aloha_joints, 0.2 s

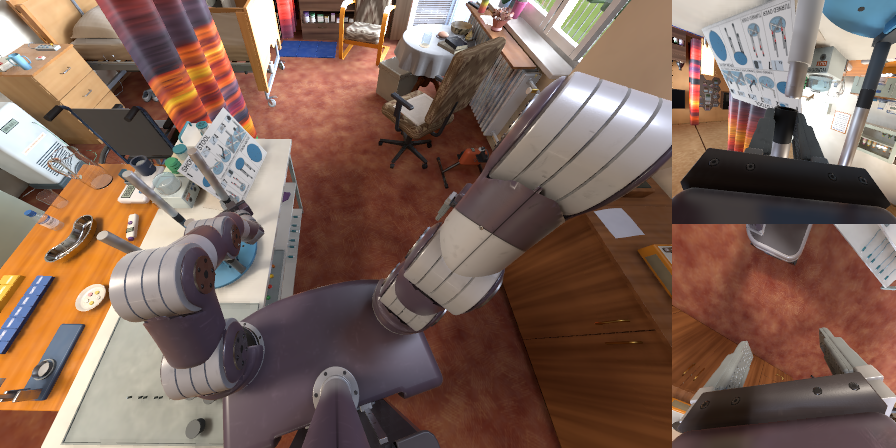R joints 58 -1 13 126 -1 43 0, 204 -419 393, -1 0 -100, 85 53 -1, 94. L joints -6 35 86 35 -143 55 165, 608 245 215, 88 41 -25, -42 91 1, 28. Torso joints 862. Base. Camera 6 -19 921, 48 -14 -87, -27 -96 0
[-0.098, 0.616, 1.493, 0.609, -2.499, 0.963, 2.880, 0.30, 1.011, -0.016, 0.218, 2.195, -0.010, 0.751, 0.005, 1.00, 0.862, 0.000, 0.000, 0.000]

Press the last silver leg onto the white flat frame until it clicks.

[-0.095, 0.624, 1.493, 0.605, -2.503, 0.965, 2.884, 0.00, 1.011, -0.016, 0.219, 2.195, -0.009, 0.751, 0.005, 1.00, 0.862, 0.000, 0.000, 0.000]
